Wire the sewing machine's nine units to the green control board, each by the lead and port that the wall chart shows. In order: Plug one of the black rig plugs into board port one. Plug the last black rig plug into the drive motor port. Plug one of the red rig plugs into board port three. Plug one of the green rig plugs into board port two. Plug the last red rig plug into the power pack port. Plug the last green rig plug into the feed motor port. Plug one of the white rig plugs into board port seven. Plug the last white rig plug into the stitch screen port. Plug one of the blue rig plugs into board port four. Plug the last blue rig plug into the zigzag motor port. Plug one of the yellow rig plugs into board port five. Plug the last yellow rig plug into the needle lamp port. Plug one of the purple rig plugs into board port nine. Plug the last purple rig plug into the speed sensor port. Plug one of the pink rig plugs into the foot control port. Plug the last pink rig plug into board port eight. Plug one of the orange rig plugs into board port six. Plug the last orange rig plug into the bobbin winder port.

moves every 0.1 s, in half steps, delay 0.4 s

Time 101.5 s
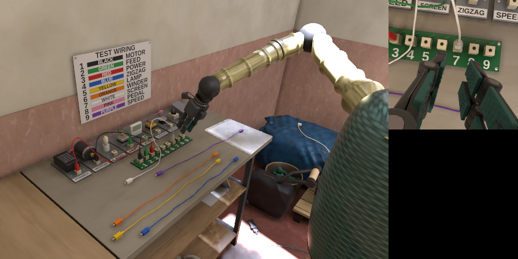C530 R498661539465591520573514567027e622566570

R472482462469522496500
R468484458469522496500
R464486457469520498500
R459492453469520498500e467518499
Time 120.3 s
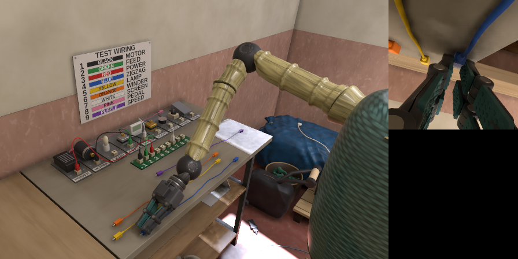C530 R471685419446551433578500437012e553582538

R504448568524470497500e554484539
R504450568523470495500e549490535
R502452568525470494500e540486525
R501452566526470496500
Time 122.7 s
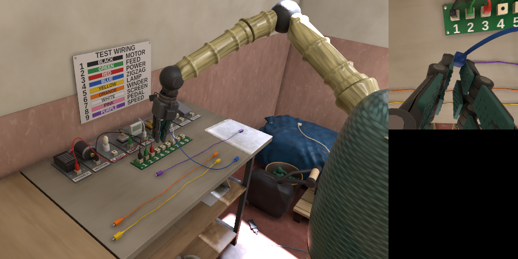C530 R473650499482598499585516550012e583544545

R501514561530478510500e510488499
R501530561530478510500e504498499
R500544557528482510500e496508503
R501562536517488508500
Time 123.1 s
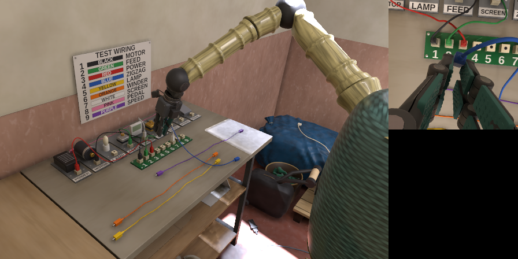C530 R473651513472595517574510567012e586540545

R500570514
R500556500
R500532498502500500500
R502512498
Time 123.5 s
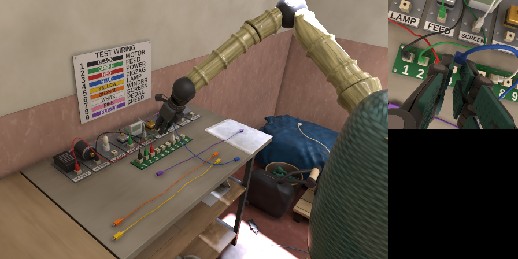C530 R473658525462587531563500578012e587539545

hold
hold
R500500500
hold
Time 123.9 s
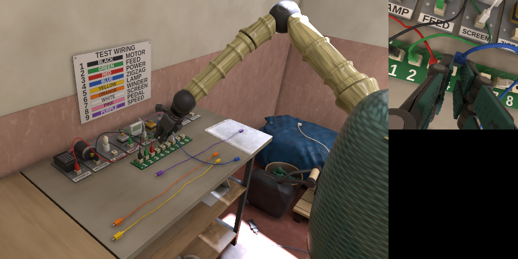C530 R473668526461587532562499579012e582544545

hold
R504514497
R506528497
R504536499500500502500e493526511
R500536500
R500532500
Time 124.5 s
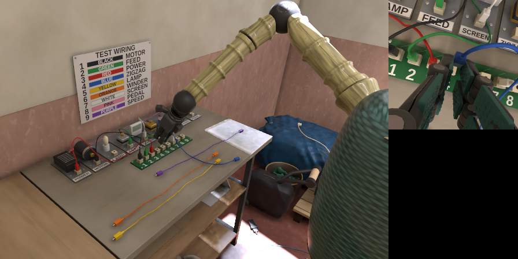C530 R473669526461587532562499578012e582544545

R500526498
R500520498
R500516500
R500512500
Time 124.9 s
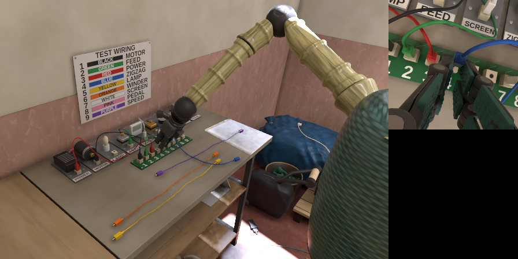C530 R474676526461586532562499578012e580549547

R500512500
R500510498
R502512498
R502514498
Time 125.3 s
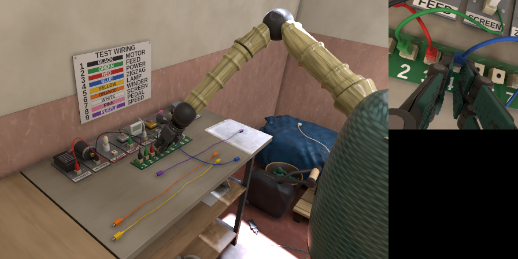C530 R474681526461586532562499578012e578552547

R502516498498500498500
R500518498
R500518498
R502516498
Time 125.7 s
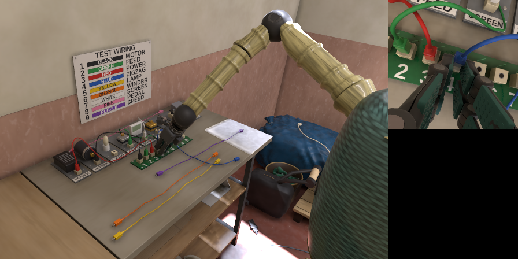C530 R474683526460586532562499578012e577553547

hold
hold
R500506500498500498500
R500498500500500500500
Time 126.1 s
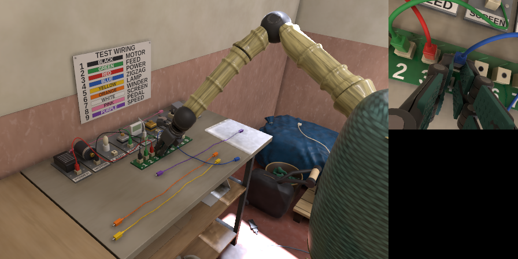C530 R474684526460586533562499578012e576554547

hold
hold
hold
hold
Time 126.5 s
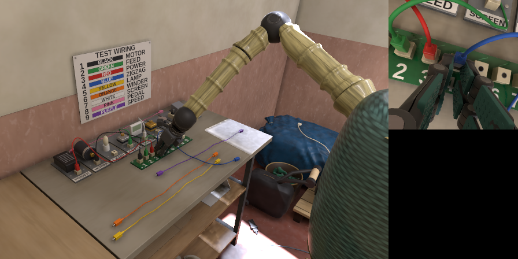C530 R474684526460585533562499578012e576554547

R498498498500500500510
R498498498500500500509
R500498498
hold
R506488497
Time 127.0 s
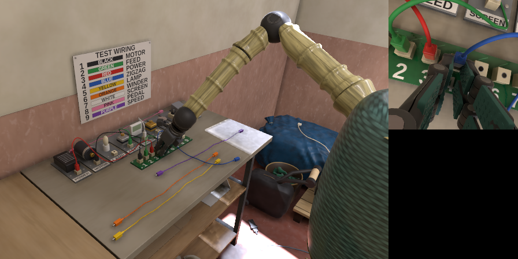C530 R474684526460585533562500578012e577554547

R511470490
R520444483499498496500e528462498
R529422476501494490500e535442491
R531416475499488482504e532432481
